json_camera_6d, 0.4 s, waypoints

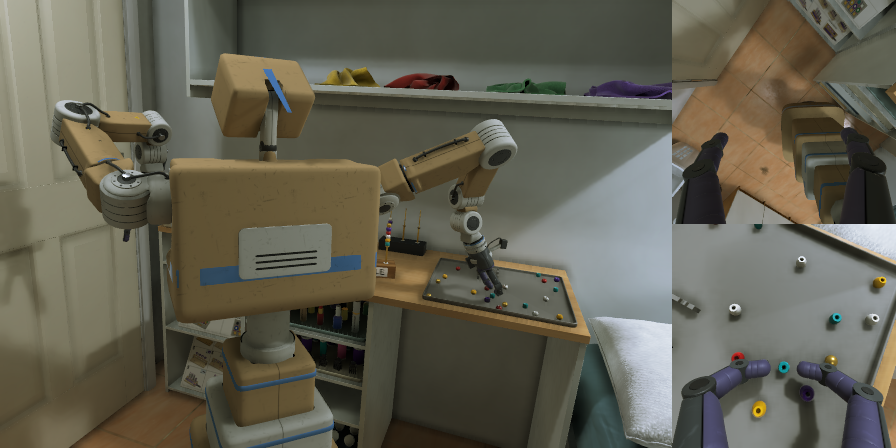R 459 196 1332, 43 86 27, 11 25 -96, 26, tips 0 -22 130, 0 21 131. L -514 32 1302, -5 97 25, 91 -5 41, 126, tips 0 75 146, 0 -74 147. Base. Camera 521, 5 -97 -25
{"right": {"position": [0.459, 0.196, 1.332], "rotation": [0.896, -0.445, -0.015, 0.109, 0.252, -0.962], "gripper": 0.026, "thumb": [0.000, -0.022, 0.130], "index": [0.000, 0.021, 0.131]}, "left": {"position": [-0.514, 0.032, 1.302], "rotation": [-0.407, -0.249, 0.879, 0.912, -0.054, 0.408], "gripper": 0.126, "thumb": [0.000, 0.075, 0.146], "index": [0.000, -0.074, 0.147]}, "base": [0.000, 0.000, 0.000]}

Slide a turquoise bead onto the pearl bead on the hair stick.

{"right": {"position": [0.458, 0.213, 1.335], "rotation": [0.895, -0.445, -0.015, 0.109, 0.253, -0.961], "gripper": 0.026, "thumb": [0.000, -0.022, 0.130], "index": [0.000, 0.022, 0.131]}, "left": {"position": [-0.514, 0.032, 1.302], "rotation": [-0.407, -0.250, 0.878, 0.912, -0.054, 0.407], "gripper": 0.126, "thumb": [0.000, 0.075, 0.146], "index": [0.000, -0.074, 0.147]}, "base": [0.000, 0.000, 0.000]}
